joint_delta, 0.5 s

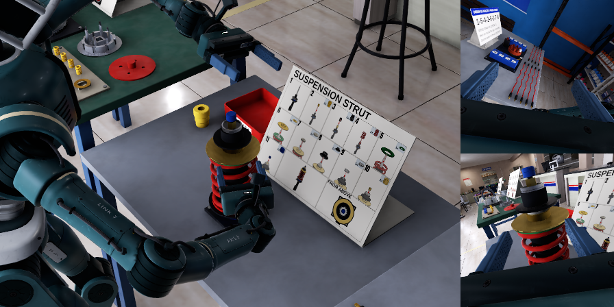R joints 57 50 -87 82 3 51 -123, 487 -102 972, 13 99 1, 99 -13 0, 80. L joints 107 24 -101 98 44 -6 -104, 521 -131 1252, 39 -91 -15, -88 -42 24, 110. Torso joints 447. Base. Camera 147 -1304 2022, 20 75 -63, 96 -29 -4

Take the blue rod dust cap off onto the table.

L473430519445798201453500
